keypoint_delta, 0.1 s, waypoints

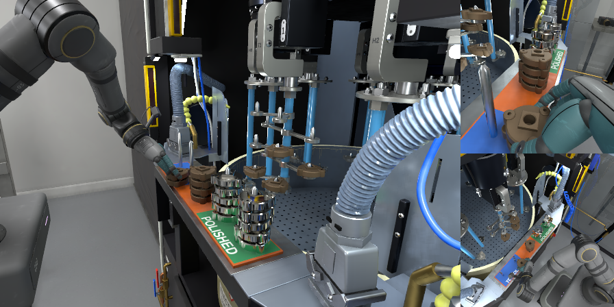R -132 256 690, 57 79 23, 37 0 -93, 31, tips 13 8 104, 13 67 105, 6 36 58. Base. Camera 1163, 0 29 96, 100 -1 0

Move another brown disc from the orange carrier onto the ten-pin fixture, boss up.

R500485500505500487494500515t501521497i502481496m500500497 B500500500
